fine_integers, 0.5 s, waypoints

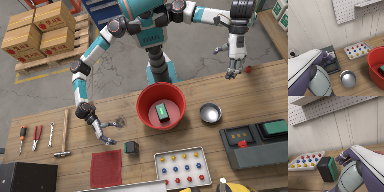R 675 -292 115, 18 80 -57, 98 -15 10, 79, tips 15 0 122, 21 94 122, 4 95 123, -12 95 120, -28 94 102. L 522 281 331, 1 -39 -92, -100 -8 3, 93, tips 15 19 117, 21 -113 113, 4 -115 117, -13 -115 113, -28 -110 92. Camera 925 38 1001, -44 -14 -89, 13 97 -22
67549,-29190,11541,-17712,-16043,-10286,7902,1502,44,12212,2119,9420,12170,405,9471,12289,-1240,9521,11967,-2842,9402,10182,52222,28108,33105,20851,-19096,3919,9310,1454,1899,11686,2104,-11278,11313,423,-11456,11730,-1261,-11484,11338,-2814,-11032,9205

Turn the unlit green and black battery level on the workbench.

74544,-25532,11442,-18926,-17221,-9196,7996,1496,5,12212,2123,9414,12172,401,9417,12290,-1244,9525,11964,-2843,9407,10180,52227,28156,33094,20852,-19091,3923,9310,1448,1907,11680,2098,-11282,11309,425,-11417,11745,-1255,-11489,11334,-2809,-11031,9173
